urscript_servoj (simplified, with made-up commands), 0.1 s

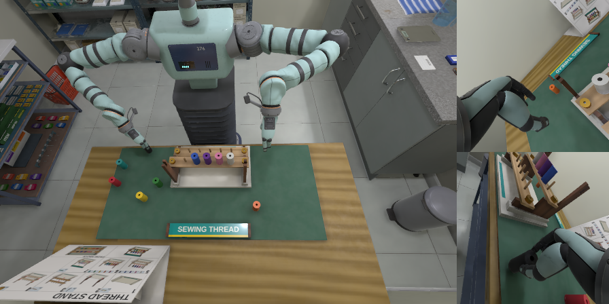R joints 15 85 -40 130 71 -40 21, 335 -272 72, 0 0 -100, 72 70 0, 12, tips 13 21 104, 13 56 105, 6 36 55. L joints 70 88 -59 128 91 -82 88, 446 270 268, 0 0 -100, -100 0 0, 25, tips 13 -13 104, 12 -66 105, 5 -36 62. Torso joints 329. Base. Camera 830 178 913, -48 -5 -88, -1 100 -5
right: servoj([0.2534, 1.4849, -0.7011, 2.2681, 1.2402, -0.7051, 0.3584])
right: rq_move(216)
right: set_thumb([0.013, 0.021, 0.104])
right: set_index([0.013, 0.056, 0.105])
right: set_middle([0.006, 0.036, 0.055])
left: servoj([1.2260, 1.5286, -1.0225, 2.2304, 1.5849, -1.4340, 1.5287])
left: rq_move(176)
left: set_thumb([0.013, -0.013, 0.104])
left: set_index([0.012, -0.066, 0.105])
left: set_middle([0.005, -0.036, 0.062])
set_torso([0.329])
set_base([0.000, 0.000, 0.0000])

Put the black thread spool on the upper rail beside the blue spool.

right: servoj([0.3268, 1.4288, -0.6724, 2.3472, 1.1928, -0.8915, 0.6210])
right: rq_move(255)
right: set_thumb([0.015, 0.040, 0.098])
right: set_index([0.016, 0.038, 0.099])
right: set_middle([0.005, 0.036, 0.054])
left: servoj([1.2255, 1.5283, -1.0226, 2.2294, 1.5846, -1.4331, 1.5276])
left: rq_move(175)
left: set_index([0.013, -0.065, 0.105])
